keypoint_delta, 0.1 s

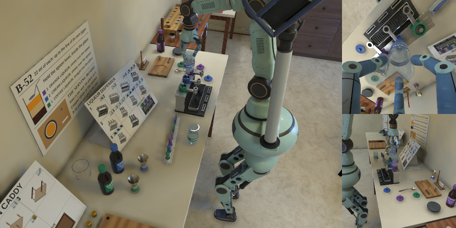R 94 797 1325, 1 100 -1, -100 1 -8, 48, tips 0 -32 146, 28 16 146, -27 16 146. Base. Camera 1094, 0 68 73, 100 0 0

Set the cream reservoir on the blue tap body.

R499501500485500499515500502t500515494i481489492m519488492 B500500500
